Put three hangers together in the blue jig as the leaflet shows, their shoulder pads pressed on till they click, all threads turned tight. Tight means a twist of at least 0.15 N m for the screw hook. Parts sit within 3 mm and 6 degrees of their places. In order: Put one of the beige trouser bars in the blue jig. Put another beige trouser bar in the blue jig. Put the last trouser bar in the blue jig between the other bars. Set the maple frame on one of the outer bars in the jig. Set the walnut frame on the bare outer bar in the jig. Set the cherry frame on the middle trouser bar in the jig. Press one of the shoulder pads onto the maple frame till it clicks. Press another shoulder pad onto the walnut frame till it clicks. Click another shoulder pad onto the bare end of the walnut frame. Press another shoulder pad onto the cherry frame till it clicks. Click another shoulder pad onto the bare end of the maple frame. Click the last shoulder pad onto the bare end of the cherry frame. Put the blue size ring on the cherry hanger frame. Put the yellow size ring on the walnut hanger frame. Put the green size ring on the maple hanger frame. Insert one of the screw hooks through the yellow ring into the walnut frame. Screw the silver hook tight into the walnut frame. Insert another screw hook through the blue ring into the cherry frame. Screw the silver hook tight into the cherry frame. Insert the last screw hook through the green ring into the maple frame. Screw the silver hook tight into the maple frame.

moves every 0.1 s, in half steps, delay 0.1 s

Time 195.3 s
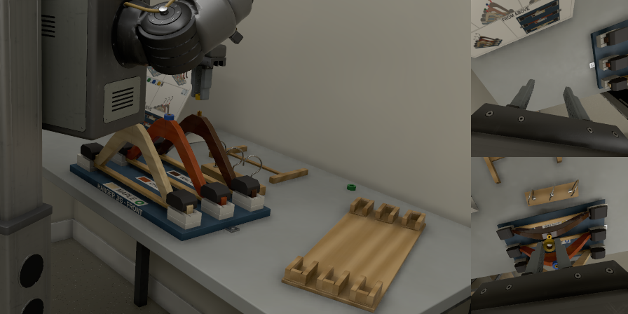C517 R486574606500600500567500426022e535481578 L411578680500600500517500401058e355490662

hold
hold
hold
R500510498
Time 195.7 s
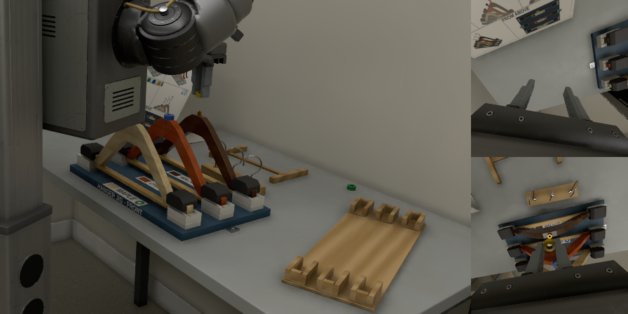C517 R486574606500600500567500426022e535480578 L412578680500600500517500401058e355490662

R500520498
R502528500
R502528502
R500528500
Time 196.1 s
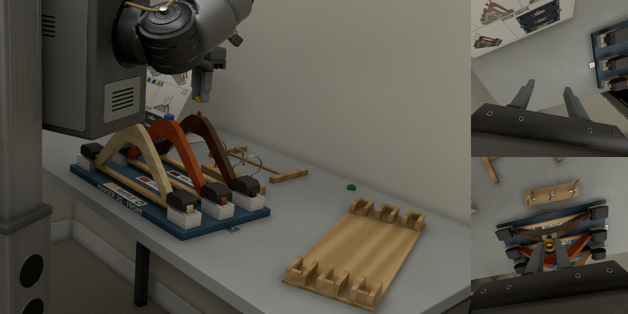C517 R486577606500600500567500426022e536482579 L412578680500600500517500401058e355490662

R500526500
R500518500
R500512500
R500508500
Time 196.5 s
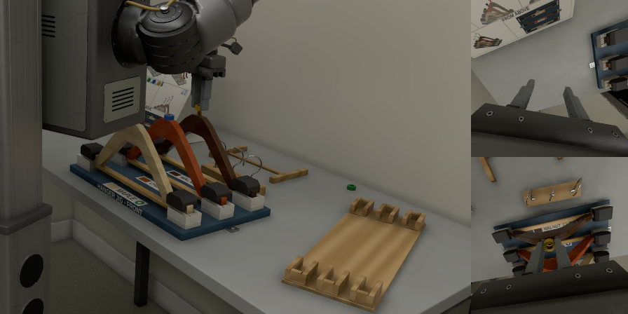C517 R486582606500600500567500426022e536486582 L411578680500600500517500401058e355490662

R500508500
R500508500
R500508500
hold
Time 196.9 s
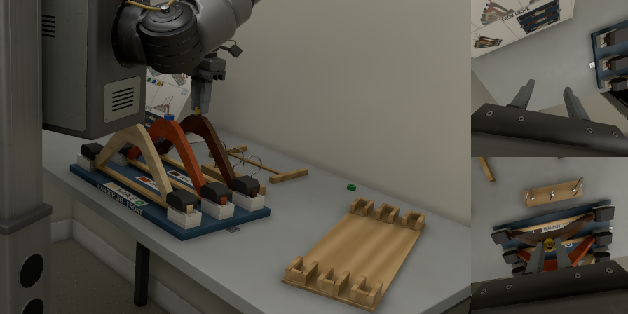C517 R486583606500600500567500426022e536487583 L412578680500600500517500401058e355490662

hold
hold
R500504498
R500508498
R500508498
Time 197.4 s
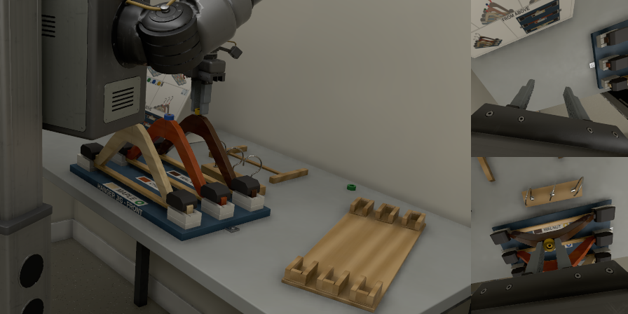C517 R486584606500600500567500426022e536488583 L411578680500600500517500401058e355490662

R500506500
hold
hold
R500502502502500500518
hold
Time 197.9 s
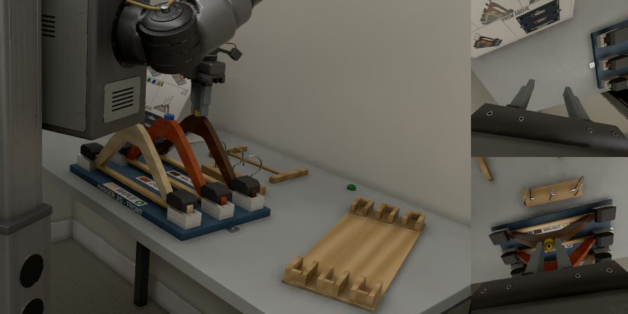C517 R486585606500600500567500426022e536489584 L411578680500600500517500401058e355490662

hold
R500502500
R500498500
R500484498
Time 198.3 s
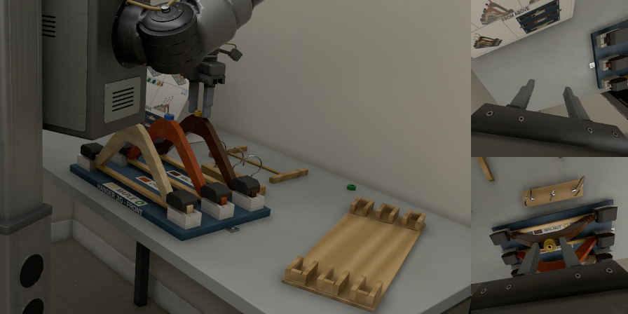C517 R486585606500600500567500426040e536489584 L412578680500600500517500401058e355491662

R500470498500504500500
R500466500500514500500e497470481
R502474500498524500500
R506480501500534500500
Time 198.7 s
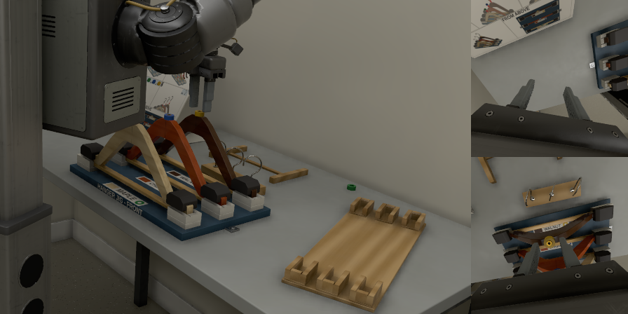C517 R486581606500600501565500424040e536486581 L412578680500600500517500401058e355490662

R512484502500540500500
R520488503500544500500
R524492504500544500500
R530498505500544500500
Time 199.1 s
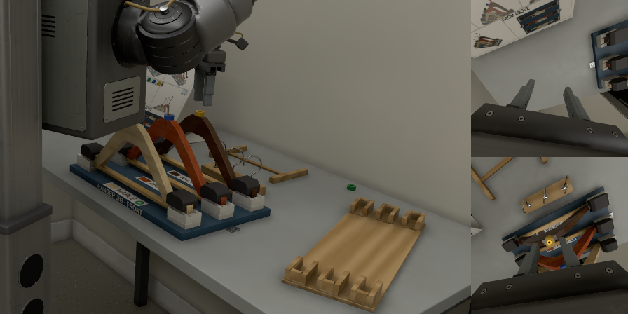C517 R488578607500600500544500410040e537483578 L411578680500600500517500401058e355490662

R534504505500542500500
R539510506500542500500e521510481
R543514507500542500500e521512481
R547518508500544500500
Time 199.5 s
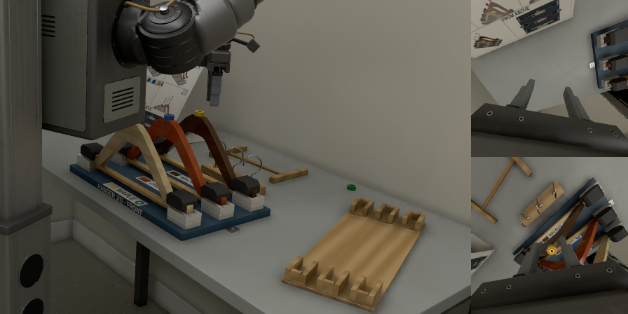C517 R495579608500600500514500401040e542485574 L412578680500600500517500401058e355491662

R551522508500544500500
R553524509500542500500
R553524511500542500500
R553524509500542500500
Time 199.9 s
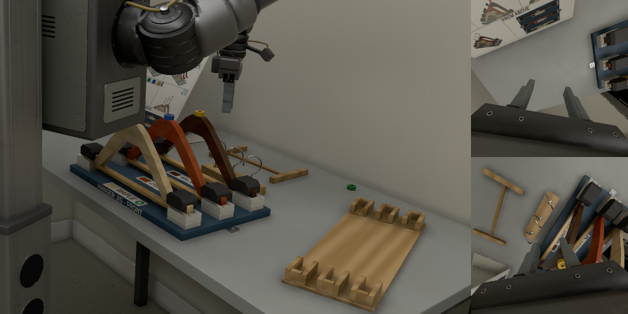C517 R504582609500600500489500401040e546489572 L412578680500600500517500401058e355491662

R553524509500542500500
R553522509500542498500
R553524511500542498500e519516485
R553524511500542500500
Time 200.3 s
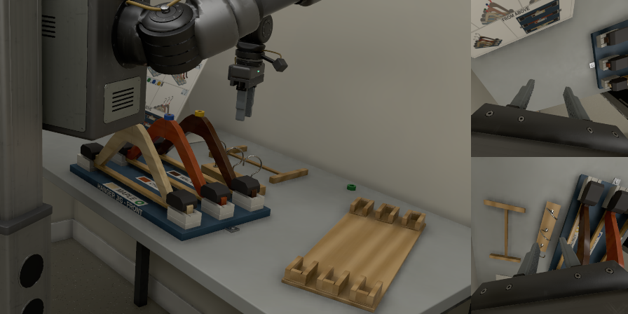C517 R514587611500600500462500408040e551495568 L412578680500600500517500401058e355491662

R553522511500542500500
R553522509500544500500
R549522508500540498500
R534514505502528498500
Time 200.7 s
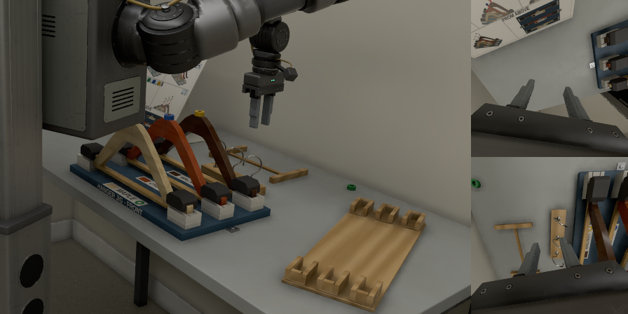C517 R524591613500600500437499422040e554498566 L412578680500600500517500401058e355490662

R514506502
hold
hold
hold
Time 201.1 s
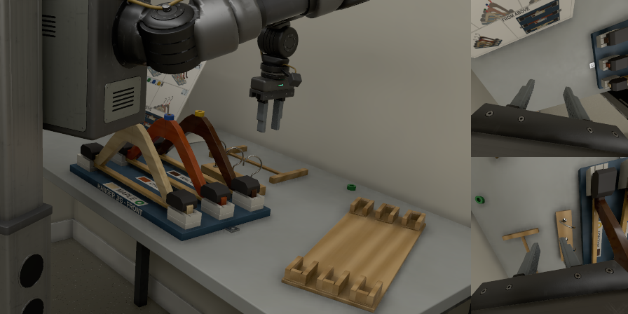C517 R528593614500600500428500431040e556500564 L412578680500600500517500401058e355490662

R522508503500516500500
R543516507500532500500
R559522510500542502500
R559520510500542500500
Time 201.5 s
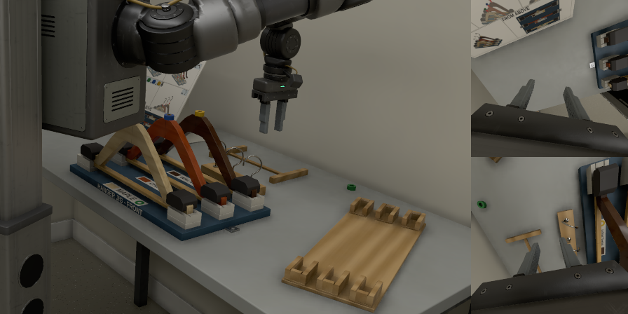C517 R532594614500600500422500437040e557502564 L411578680500600500517500401058e355490662

R559518510500542500500e507514493
R559516510500544500500
R563516512500544500500
R563516512500542500500
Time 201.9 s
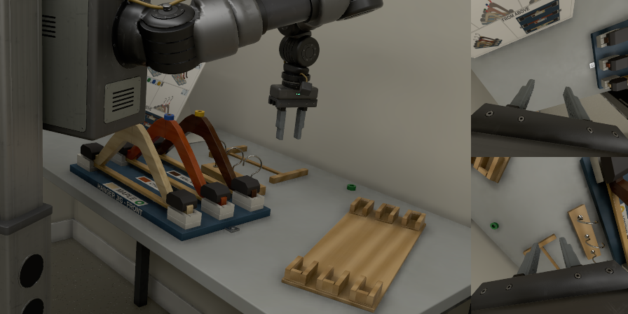C517 R543598616500600500408500462040e558505562 L412578680500600500517500401058e355491662

R565518510500542498500
R563518510500542498500
R563516510500544498500
R563516512500542500500
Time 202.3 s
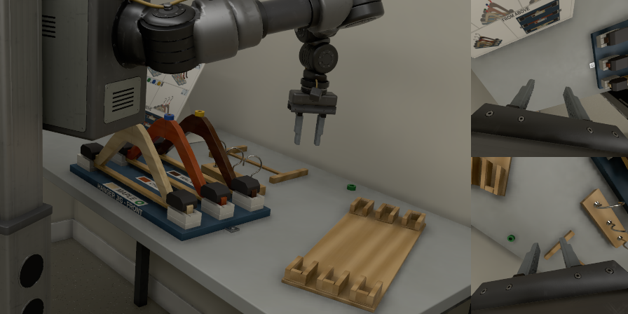C517 R555602618500600500401500489040e560509562 L412578680500600500517500401058e355491662

R565514512500542500500
R565516512500542500500
R563516510500544498500e495514517
R561518510500544498500
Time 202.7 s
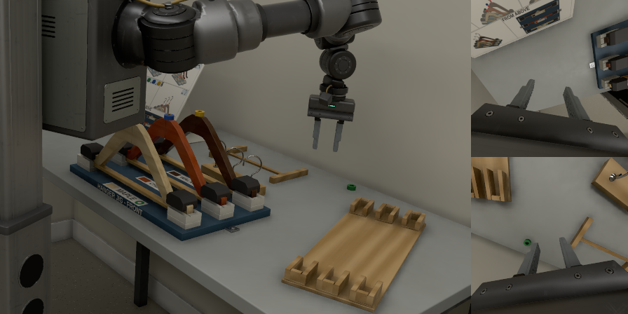C517 R567604621499600499401500517040e559513564 L412578680500600500517500401058e355491662

R559518510500544498500
R555522511502542498500
R551524510502542498500
R547528508500542500500
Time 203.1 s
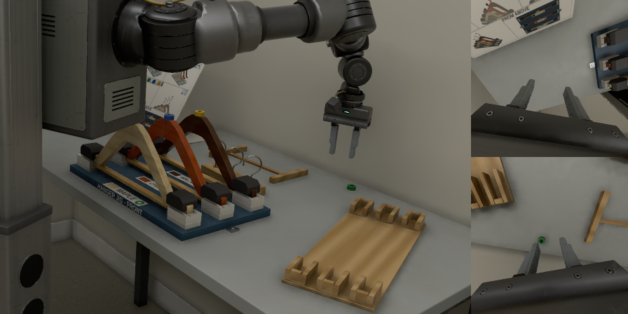C517 R579608623500600500410500544040e558517569 L411578680500600500517500401058e355490662

R538532506500542500500
R528534504500538500500
R515530505500530498500
R510526502500522498500
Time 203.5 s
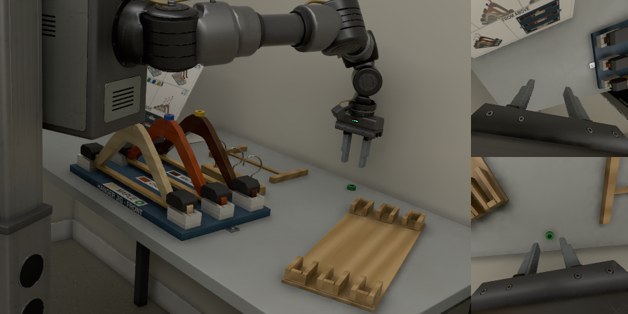C517 R586614624500600500426500567040e556524574 L412578680500600500517500401058e355490662

R504516501
hold
hold
R498500500500500500500
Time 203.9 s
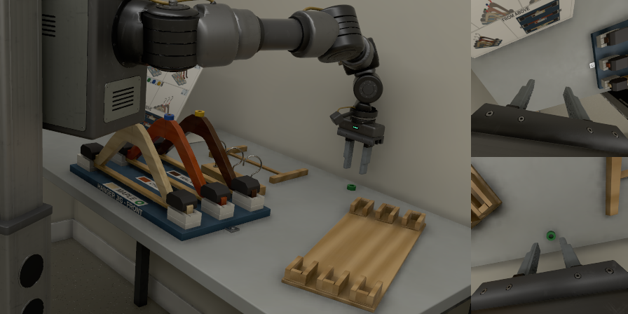C517 R587618624500600500433500574040e555528575 L412578680500600500517500401058e355490662

hold
R500514500
R499540504
R499560506
R499564506
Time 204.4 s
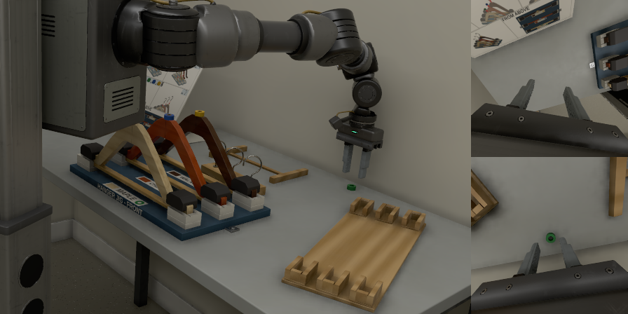C517 R587622625500600500433500574040e555530576 L411578680500600500517500401058e355490662

R502548502
R500526500
hold
hold
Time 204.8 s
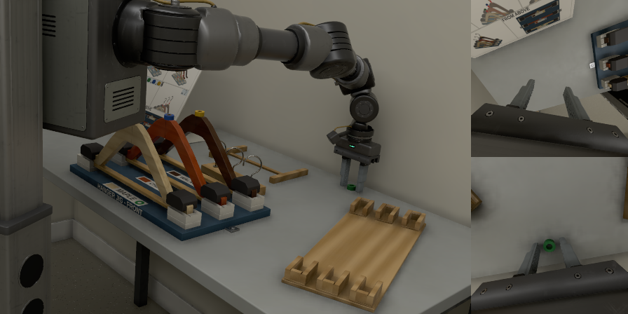C517 R587630625500600500433500574040e553537579 L412578680500600500517500401058e355490662

hold
R500500500500500500460
hold
hold
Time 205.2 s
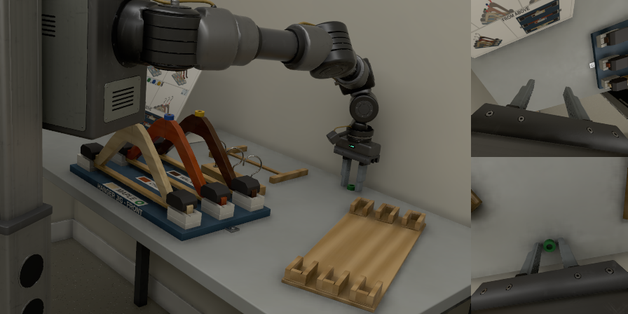C517 R587630625500600500433500574022e553537579 L412578680500600500517500401058e355490662

R500498500
R500494500
R498476500500498500500
R492454499500492500500
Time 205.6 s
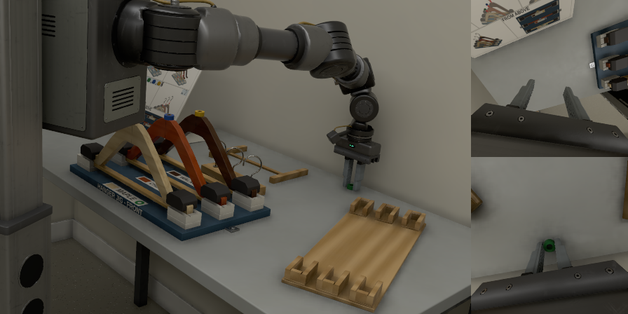C517 R587630625500600500433500574021e553537579 L412578680500600500517500401058e355490662

R470432495500482500500e526436466
R443424489500470500500e531424448
R415426484500462502500e527426446
R400432482500458502500e520436451
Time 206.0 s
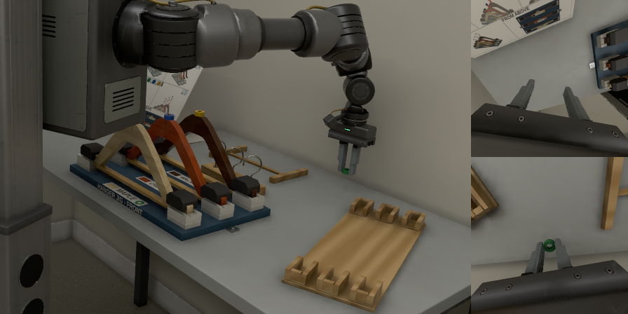C517 R580618624501600500423501564021e557527573 L412578680500600500517500401058e355491662

R389438482500458502500
R387440484500458502500
R386440492498458502500
R389438498498460502500
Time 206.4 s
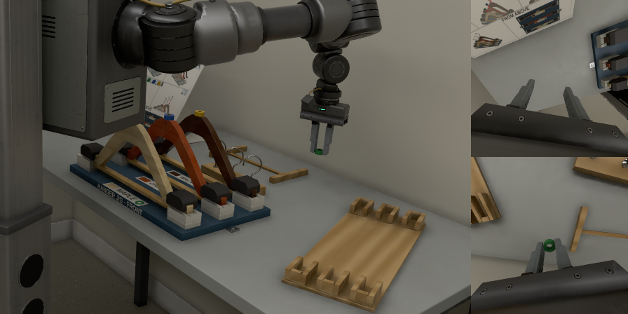C517 R560606621501600501409500540021e560516564 L412578680500600500517500401058e355491662

R390440505498460502500
R395444509500462502500e474446524
R413454510500468502500e469442527
R438466508500478500500
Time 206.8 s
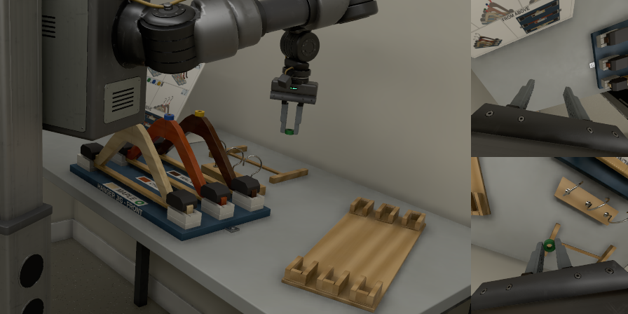C517 R540594622500600501401500516021e557508566 L412578680500600500517500401058e355491662

R465482502498488500500
hold
hold
hold
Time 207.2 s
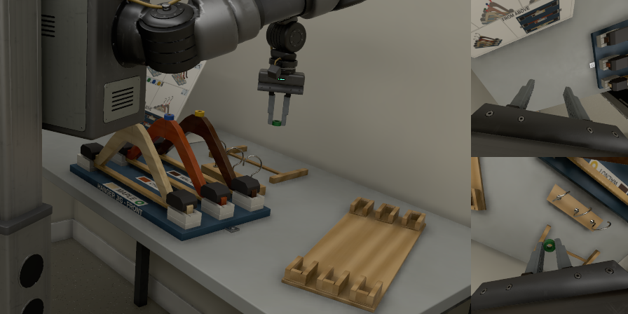C517 R534591622501600500400501508021e554502569 L411578680500600500517500401058e355490662

hold
B500500497
B500500489
B500500476
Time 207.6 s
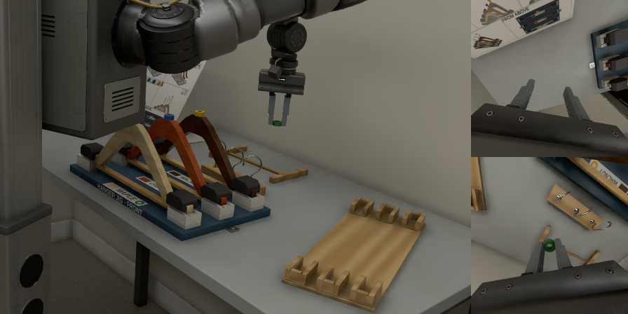C517 R535591621501600499400501510021e554502567 L413578680500600500516500401058e357490663

L504498499 B500500462
R505502497502500502500 B500500450
B500500441
R503500496 L502500498 B500500432
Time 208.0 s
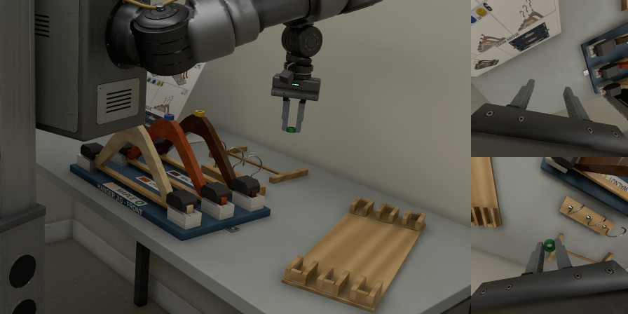C517 R544591607500600500402500520021e557502554 L429578679500600500505500400058e368490667

B500500426
L500500498502502500500 B500500421
B500500418
R500500498 B500500417
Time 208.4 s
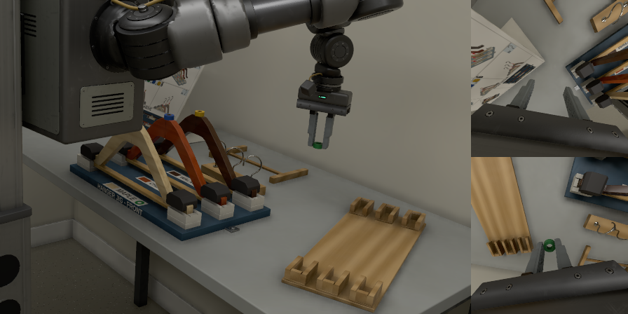C517 R556591577500600500409500541021e558502523 L459578671500600500483500401058e396490672

B500500421
L500500500 B500500426
B500500432
L498500502 B500500441
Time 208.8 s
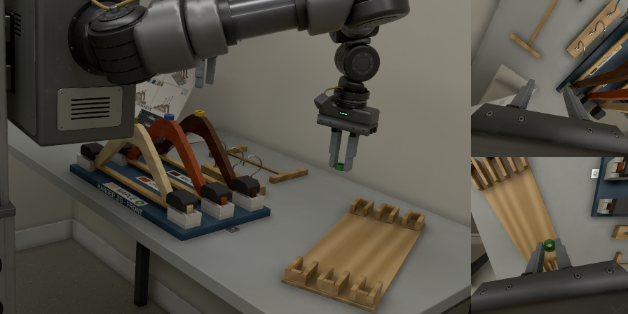C517 R562591543500600500420500560021e551502489 L489578656500600500461500408058e428490671

B500500451
B500500462
R499498504 L497500504 B500500474
B500500487
